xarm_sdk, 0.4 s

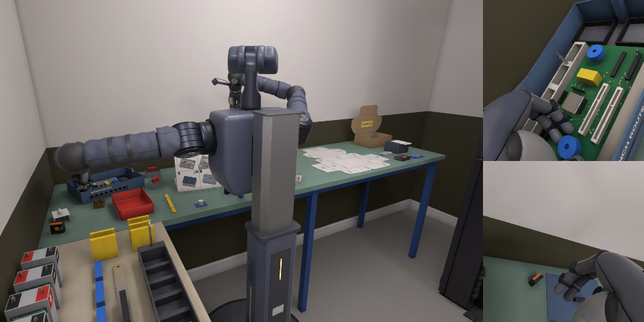R 561 -180 328, 0 1 -100, 88 -47 0, 29, tips 15 25 124, 24 69 125, 7 69 125, -10 40 66, -21 39 60. L 533 557 38, -1 0 -100, -98 22 1, 26, tips 19 -27 124, 24 -69 125, 5 -66 125, -9 -41 57, -21 -41 52. Base. Camera -792 479 547, 84 -44 -31, -46 -89 1
right.set_servo_cartesian([560.6, -179.6, 328.3, -179.8, -0.3, 61.8])
right.set_gripper_position(260)
right.move_thumb(15.4, 24.9, 124.1)
right.move_index(23.5, 69.4, 125.5)
right.move_middle(6.6, 69.1, 125.2)
right.move_ring(-9.9, 40.5, 66.4)
right.move_little(-21.2, 38.9, 59.7)
left.set_servo_cartesian([532.8, 557.4, 37.8, 179.4, 0.1, -102.6])
left.set_gripper_position(229)
left.move_thumb(19.4, -26.6, 124.5)
left.move_index(24.1, -69.0, 125.0)
left.move_middle(4.9, -66.0, 124.6)
left.move_ring(-8.9, -41.1, 56.8)
left.move_little(-21.3, -40.7, 51.7)
base.move(0.0, 0.0, 0.0)

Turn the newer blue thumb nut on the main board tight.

right.set_servo_cartesian([560.5, -179.8, 328.4, -179.8, -0.3, 61.8])
right.move_thumb(15.6, 25.4, 124.1)
right.move_index(24.0, 69.0, 124.9)
right.move_little(-21.0, 38.9, 59.8)
left.set_servo_cartesian([532.4, 556.5, 38.7, 179.7, 0.1, -75.4])
left.set_gripper_position(240)
left.move_thumb(16.2, -25.5, 124.5)
left.move_index(24.1, -68.0, 125.0)
left.move_middle(5.9, -67.8, 124.6)
left.move_ring(-9.6, -40.1, 61.7)
left.move_little(-21.4, -40.4, 55.9)
